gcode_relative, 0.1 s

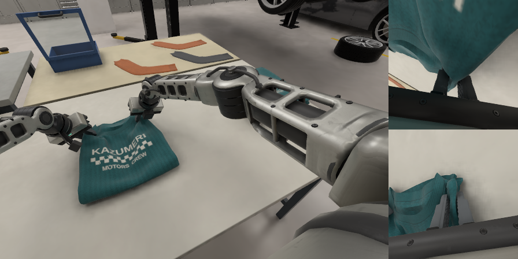R 680 -71 821, 43 29 -85, 6 -95 -30, 15. L 671 116 821, 44 -31 -84, 0 94 -34, 16. Base. Head -26 45. Camera 112 -35 1284, 64 -31 -71, -44 -90 0

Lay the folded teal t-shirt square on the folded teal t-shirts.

T1 G91 G1 X0.6 Y0.8 Z0.5 A0.5 B0.1 C0.0 S12.0
T2 G91 G1 X-0.4 Y-1.0 Z-1.0 A-0.3 B-0.1 C0.1 S11.6
